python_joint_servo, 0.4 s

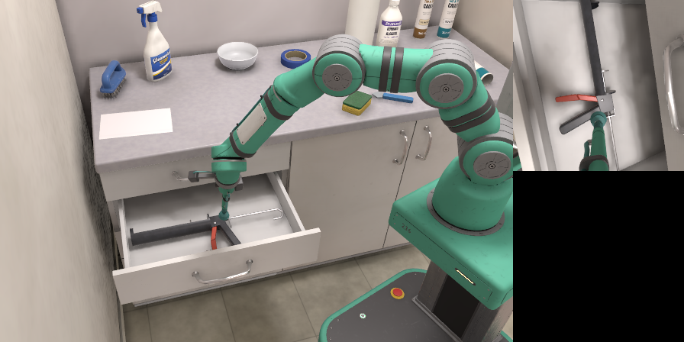R joints 49 40 43 64 -41 33 -11, 412 -518 639, -9 -29 -95, -29 -91 30, 40. Torso joints 535. Camera 925 407 1713, -43 -63 -65, -83 56 1
arm.servo_j([0.848, 0.690, 0.742, 1.122, -0.721, 0.571, -0.184])
arm.gripper.move(0.040)
torso.move(0.535)

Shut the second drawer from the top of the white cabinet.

arm.servo_j([0.674, 0.448, 1.032, 1.151, -1.232, 0.670, 0.394])
